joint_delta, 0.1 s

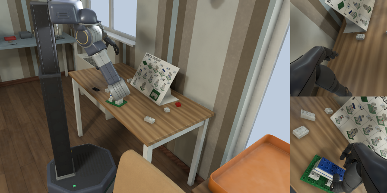R joints 44 33 -126 110 -5 -68 60, 292 36 98, 0 2 -100, 84 54 0, 25, tips 16 19 106, 17 75 108, 6 43 73, -10 41 63, -22 39 57. L joints 54 51 20 52 22 -108 -94, 400 583 202, 0 0 -100, -83 56 0, 96, tips 15 12 123, 21 -106 124, 4 -106 125, -13 -107 122, -28 -104 102. Torso joints 655. Base. Camera -90 -1272 765, 37 80 -46, 92 -39 6

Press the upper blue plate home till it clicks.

R498501508516507484493501t500500500i500500500m500500501r500500501l501500502 B500500500
